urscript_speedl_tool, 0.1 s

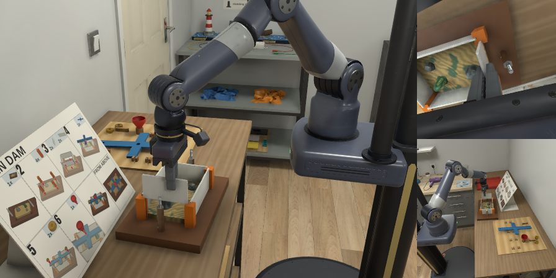R -83 516 866, 1 100 0, -25 0 -97, 3. Base. Camera 1492, 0 42 91, 100 -1 0

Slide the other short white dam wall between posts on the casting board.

speedl(in_tool([-0.004, -0.002, 0.016, 0.00, 0.00, 0.00]), a=5)
rq_move(255)
set_base([0.000, 0.000, 0.00])
